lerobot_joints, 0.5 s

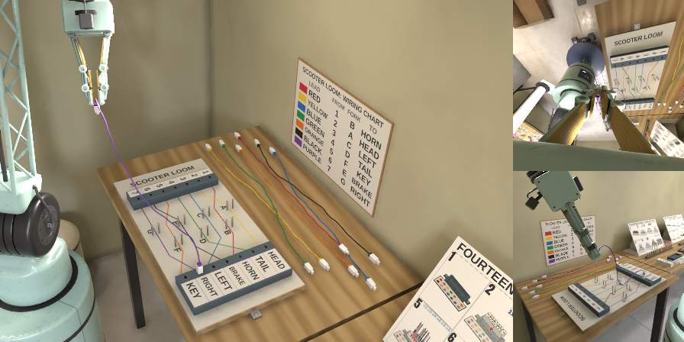R joints -16 8 118 -7 80 -14, 423 70 342, -38 -24 -89, 54 -84 0, 12. Torso joints 17. Camera -566 -784 1029, 75 30 -59, 39 -92 4
{"j1.pos": -16.2, "j2.pos": 8.0, "j3.pos": 117.8, "j4.pos": -7.4, "j5.pos": 80.1, "j6.pos": -13.6, "grip.pos": 7, "t1.pos": 16.9}

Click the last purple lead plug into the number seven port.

{"j1.pos": -16.2, "j2.pos": 10.0, "j3.pos": 117.6, "j4.pos": -7.1, "j5.pos": 81.9, "j6.pos": -11.8, "grip.pos": 0, "t1.pos": 16.9}
